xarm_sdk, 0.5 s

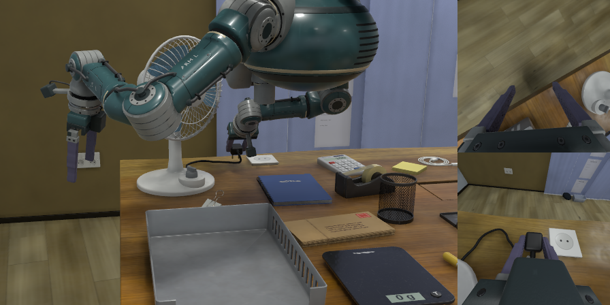R 371 -290 57, 56 -55 -62, -70 -71 -1, 35. L 361 309 153, 29 -11 -95, 38 -90 22, 80. Camera -581 1114 519, 55 -79 -27, -82 -57 0
right.set_servo_cartesian([371.2, -289.6, 57.5, -179.3, -51.4, -45.3])
right.set_gripper_position(371)
left.set_servo_cartesian([361.0, 308.6, 153.0, 167.1, -12.7, 25.9])
left.set_gripper_position(850)

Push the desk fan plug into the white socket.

right.set_servo_cartesian([333.4, -370.3, 62.0, -180.0, -44.3, -45.1])
right.set_gripper_position(0)
left.set_servo_cartesian([360.9, 308.6, 153.0, 167.1, -12.7, 25.9])
